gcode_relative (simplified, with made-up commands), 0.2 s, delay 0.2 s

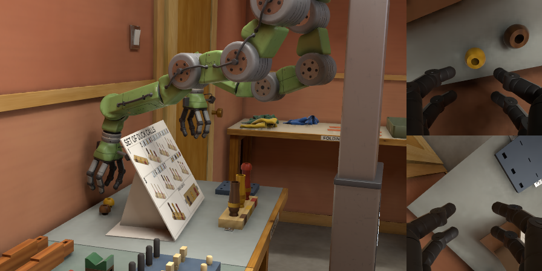R 490 -306 1019, 0 0 -100, -87 50 0, 46, tips 18 -31 147, 18 31 147, -18 31 146, -18 -31 147. L 648 62 888, 17 -3 -99, 17 98 0, 48, tips 18 32 146, 18 -32 146, -18 -32 147, -18 32 147. Base. Camera -178 1417 1301, 34 -93 -15, -94 -35 3

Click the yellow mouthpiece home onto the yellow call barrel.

T1 G91 G1 X-0.3 Y0.1 Z0.2 A0.0 B0.0 C0.0 S46.5
T2 G91 G1 X-0.1 Y0.2 Z-22.3 A-0.1 B-0.2 C0.0 S40.0
T2 M100 (thumb) 0.0 -2.0 0.0
T2 M100 (index) 0.0 5.5 -0.9
T2 M100 (middle) 0.0 4.0 0.1
T2 M100 (ring) 0.0 -4.0 -0.6
